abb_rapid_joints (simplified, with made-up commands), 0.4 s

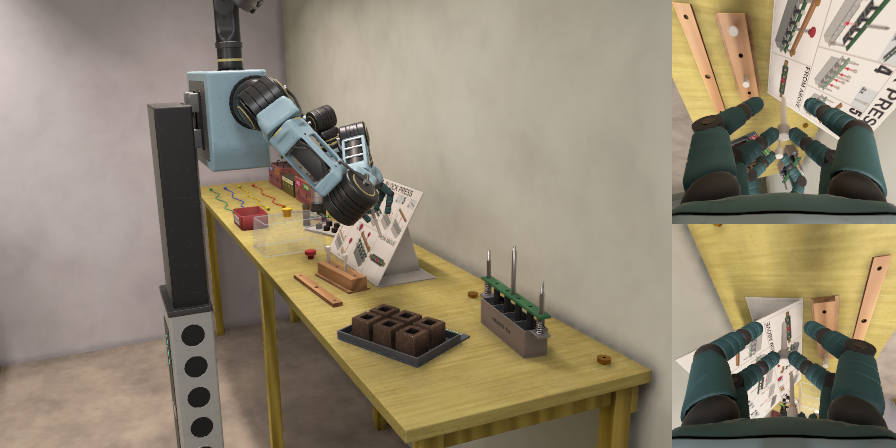R joints 32 31 -55 126 -145 97 70, 402 -58 232, 30 16 -94, -95 8 -29, 42, tips 18 -29 131, 19 29 131, -19 12 128, -19 -12 128. L joints 54 44 -71 133 -130 90 87, 387 83 262, 30 -14 -94, 95 14 28, 41, tips 18 29 131, 19 -29 131, -19 -13 128, -19 13 128. Torso joints 903. Base. Camera -270 -1616 622, 33 91 -24, 94 -35 -4
T_ROB_R: MoveAbsJ [32.3,31.2,-54.9,125.7,-145.3,97.0,69.9], v10, fine, tool0;
T_ROB_R: g_MoveTo 41.8;
T_ROB_R: Set_thumb [18.3,-29.4,130.8];
T_ROB_R: Set_index [18.6,28.7,130.9];
T_ROB_R: Set_middle [-18.6,11.9,127.7];
T_ROB_R: Set_ring [-18.6,-12.2,127.8];
T_ROB_L: MoveAbsJ [53.8,44.3,-70.8,132.7,-129.8,90.2,87.1], v10, fine, tool0;
T_ROB_L: g_MoveTo 41.5;
T_ROB_L: Set_thumb [18.3,28.6,131.0];
T_ROB_L: Set_index [18.6,-29.1,131.2];
T_ROB_L: Set_middle [-18.6,-12.6,127.7];
T_ROB_L: Set_ring [-18.6,12.6,127.7];
Set_torso [903.4];
Set_base [0.0,0.0,0.0];

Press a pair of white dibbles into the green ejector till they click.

T_ROB_R: MoveAbsJ [31.9,32.2,-54.2,125.6,-144.6,96.2,69.2], v100, fine, tool0;
T_ROB_R: g_MoveTo 42.2;
T_ROB_R: Set_thumb [18.3,-30.2,130.9];
T_ROB_R: Set_index [18.6,29.0,131.0];
T_ROB_R: Set_middle [-18.6,-4.2,119.1];
T_ROB_R: Set_ring [-18.6,3.9,119.2];
T_ROB_L: MoveAbsJ [54.2,42.8,-71.1,131.6,-129.8,90.7,87.2], v100, fine, tool0;
T_ROB_L: g_MoveTo 41.7;
T_ROB_L: Set_index [18.6,-29.5,131.1];
T_ROB_L: Set_middle [-18.6,3.7,119.9];
T_ROB_L: Set_ring [-18.6,-3.7,119.9];
Set_base [12.9,-31.0,-1.6];
